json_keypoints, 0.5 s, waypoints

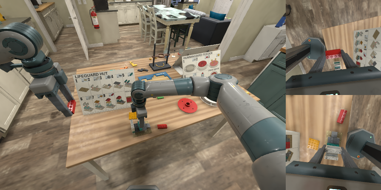R 516 19 103, 0 0 -100, -97 -26 0, 63. L 431 303 348, 0 0 -100, 96 27 0, 63. Base. Head 0 45. Camera 137 2 710, 71 0 -71, 0 -100 0
{"right": {"points": [516.4, 19.1, 223.4, 556.1, 29.5, 103.2, 476.2, 7.9, 103.5]}, "left": {"points": [430.9, 303.5, 467.7, 471.1, 314.4, 347.8, 391.3, 292.3, 347.7]}, "base": [0.0, 0.0, 0.000], "head": [0.001, 0.781]}

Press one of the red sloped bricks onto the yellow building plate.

{"right": {"points": [518.0, 21.8, 197.4, 553.1, 30.9, 77.3, 482.7, 11.9, 77.4]}, "left": {"points": [430.9, 303.5, 467.7, 466.3, 313.3, 347.8, 396.1, 293.8, 347.6]}, "base": [0.1, -0.1, 0.000]}
